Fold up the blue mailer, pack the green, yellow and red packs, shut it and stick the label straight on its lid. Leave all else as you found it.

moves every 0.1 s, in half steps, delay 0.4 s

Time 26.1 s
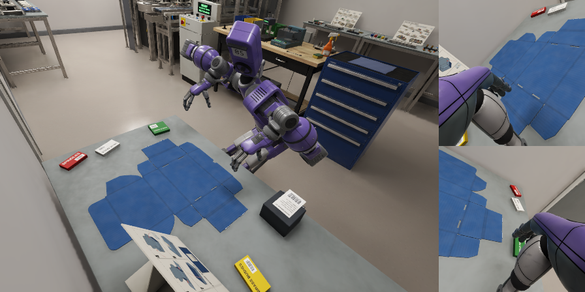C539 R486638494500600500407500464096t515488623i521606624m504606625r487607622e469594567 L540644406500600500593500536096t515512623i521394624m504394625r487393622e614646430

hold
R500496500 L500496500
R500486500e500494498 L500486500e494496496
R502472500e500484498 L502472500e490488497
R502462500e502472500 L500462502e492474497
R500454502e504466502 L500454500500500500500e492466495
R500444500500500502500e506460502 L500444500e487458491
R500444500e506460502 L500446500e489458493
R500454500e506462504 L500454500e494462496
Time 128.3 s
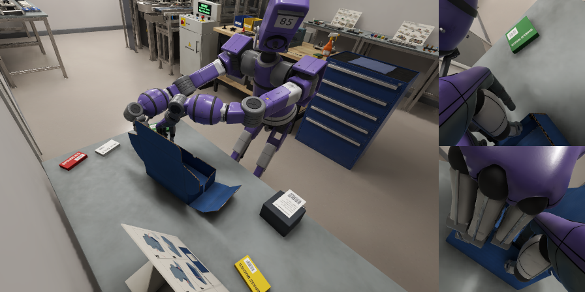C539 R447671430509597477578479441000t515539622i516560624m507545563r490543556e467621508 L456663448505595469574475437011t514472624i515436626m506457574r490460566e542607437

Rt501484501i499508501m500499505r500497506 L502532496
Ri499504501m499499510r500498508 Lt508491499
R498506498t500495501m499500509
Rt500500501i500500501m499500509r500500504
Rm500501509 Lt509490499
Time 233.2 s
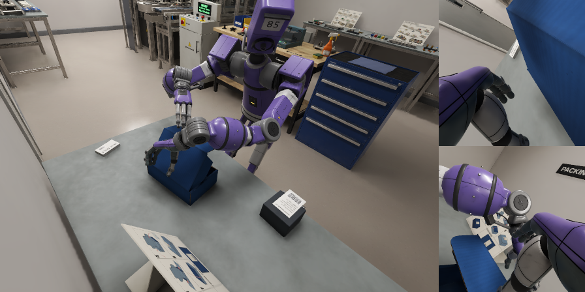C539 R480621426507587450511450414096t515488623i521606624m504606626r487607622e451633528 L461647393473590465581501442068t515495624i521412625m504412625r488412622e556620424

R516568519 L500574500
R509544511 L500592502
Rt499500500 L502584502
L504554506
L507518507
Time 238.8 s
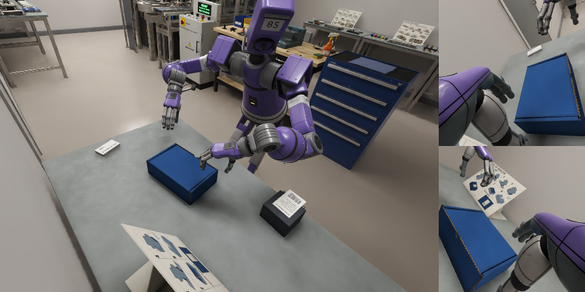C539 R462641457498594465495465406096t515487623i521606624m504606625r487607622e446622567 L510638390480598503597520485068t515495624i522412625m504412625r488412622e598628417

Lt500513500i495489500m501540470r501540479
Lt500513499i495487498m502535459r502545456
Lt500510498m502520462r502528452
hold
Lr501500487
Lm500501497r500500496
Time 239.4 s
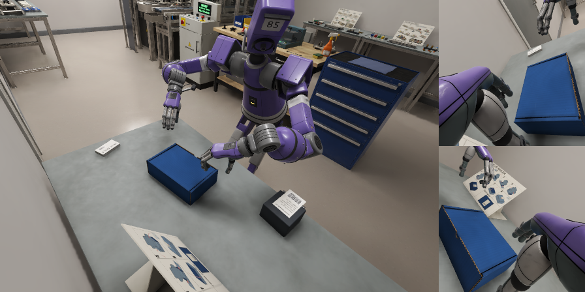C539 R462641457498594465495465406096t515487623i521606624m504606625r487607622e446622567 L510638390480598503597520485068t515502625i519403626m504436614r488432616e598628417

Lr500500498
hold
hold
hold
hold
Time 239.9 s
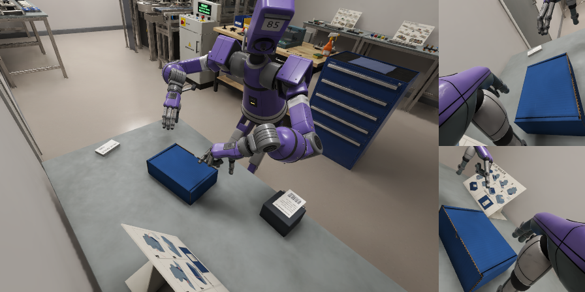C539 R462641457498594465495465406096t515487623i521606624m504606625r487607622e446622567 L510638390480598503597520485071t515512623i515395624m506456575r490460567e598628417

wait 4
B500500501
B498497507
B495492519
B491485533
B488479546
B485474557
B483471566
B482468572
B482468573
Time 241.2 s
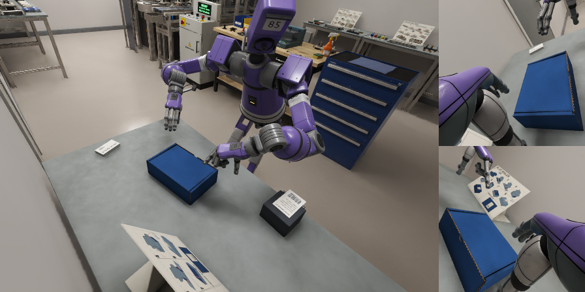C539 R465641455500594466500466406096t515487623i521606624m504606625r487607622e443622564 L516638391480598502597521491071t515512623i515395624m506457575r490460566e603628423

B481467573
R500500498 B482468572
B484471565
B485474558
B487479548
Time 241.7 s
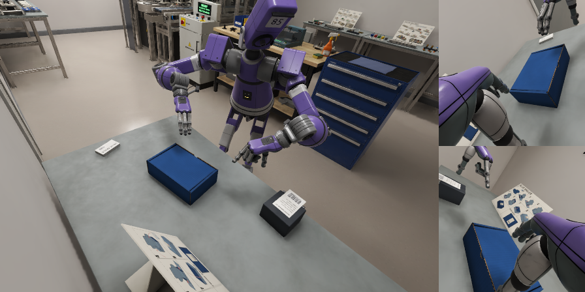C539 R479641449508594466523465409096t515487623i521606624m504606625r487607622e431622549 L544638400480598497597521515071t515512623i515395624m506457575r490460566e620628451

B490484537
B494490524
B498496509
hold
hold
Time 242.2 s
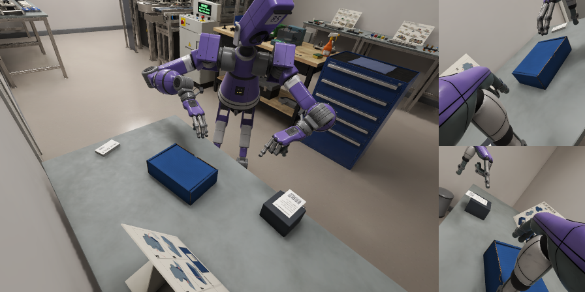C539 R493641447516594469543465417096t515487623i521606624m504606625r487607622e423622533 L568638414481598492591521537071t515512623i515395624m506457575r490460566e630628482

hold
hold
hold
hold
R500502500 L500502500
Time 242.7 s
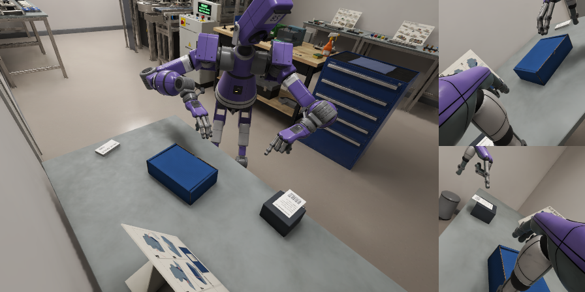C539 R496641446517594470547465419096t515487623i521606624m504606625r487607622e422622530 L572638417481598492589520541071t515512623i515395624m506457575r490460566e631628487

R500512500e504518500 L500512500e496516498
R500530500e506542500 L500530500502500500500e494538496
R500544500502500500500e506560498 L500546500e494552496
R500550500e506564500 L500550500e494556498
R500550500e506560502 L500552500e496556500
R500544500e504554500 L500544500e498550500
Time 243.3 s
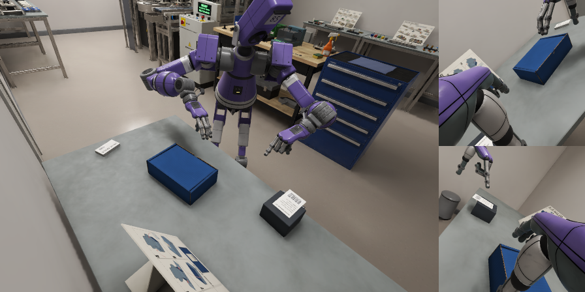C539 R495643446517594470547465419096t515487623i521606624m504606625r487607622e422624530 L572640417481598492589520541071t515512623i515395624m506457575r490460566e631629488

R500542500e504552500 L500540500e498548498
R500530500498500500500e504546498 L500530500498500500500e498542496
R500518500e504538494 L500518500e498532494
Re502518496
hold
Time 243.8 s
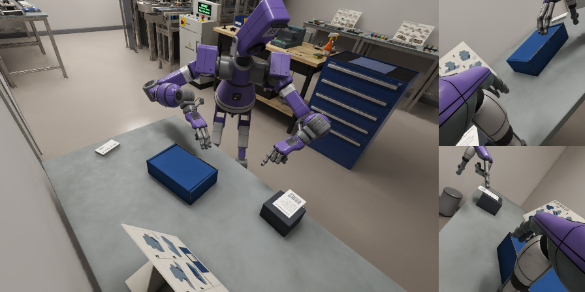C539 R495656446517594471547466418096t515487623i521606624m504606625r487607622e424640530 L572653417481598493589520541071t515512623i515395624m506457575r490460566e629644487

hold
hold
Rt500501500i500498501 L504502498498500502500t500498501
Rt500506502i500489502m500494500r500494500 L523500490493496511500t500489501i499505501
Rt500511502i500483502m500489500r500489500 L547500480488490521500t500484501i499511501
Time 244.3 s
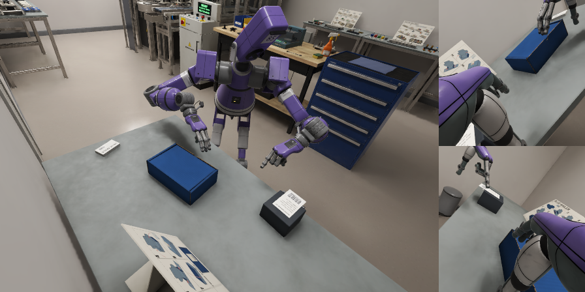C539 R495659446517594470547465419096t515487623i521606624m504606625r487607622e424647529 L572656417481598492589521541071t515512623i515395624m506457575r490460566e629650486

R502500500t500515501m500488500r500489499 L556502475484488527500t500488501i500511501
Ri500490500m500488500r500490499 L558502473482488530500t500493500i500512500
Rt500509499i500491499m500488500r500489500 L554502474482488528500i500513500
Rt500510500i500491500m499488500r500487500 L554504474482488528500t500499498i500513500
Rt500512500i500489500m499488500r500487500 L554504476482488528500t500493499i500513500
